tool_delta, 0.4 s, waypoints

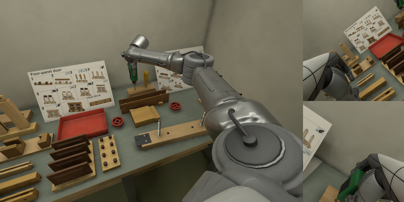R -118 465 830, -4 100 -2, -34 1 94, 36, tips 14 24 133, 27 75 135, 7 77 135, -12 70 132. L -520 359 151, 0 100 0, 35 0 -94, 8, tips 17 -33 123, 18 -68 123, 6 -47 80, -11 -43 71. Base. Head -41 40. Camera 1476, 0 65 76, 100 0 0

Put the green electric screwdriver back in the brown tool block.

R499501525500500500485t496534489i496480493m499489497r502497499 L500500500500500500501t500500500i500500500m500500500r500500500 B500500500 E501500
